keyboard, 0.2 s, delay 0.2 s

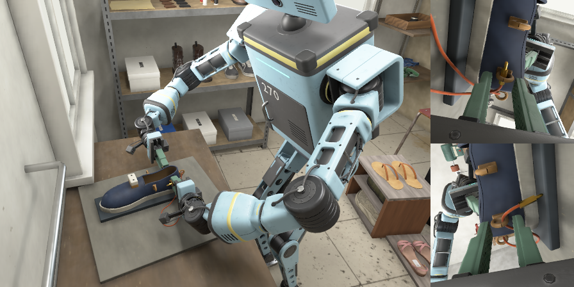R -157 708 898, 45 22 -87, -10 98 19, 25. L -112 707 811, -43 20 88, -10 -98 18, 25. Base. Camera 784, 1 56 83, 100 -2 0

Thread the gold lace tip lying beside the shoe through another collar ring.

R> a7 f1 s3 L> a7 f1 s5
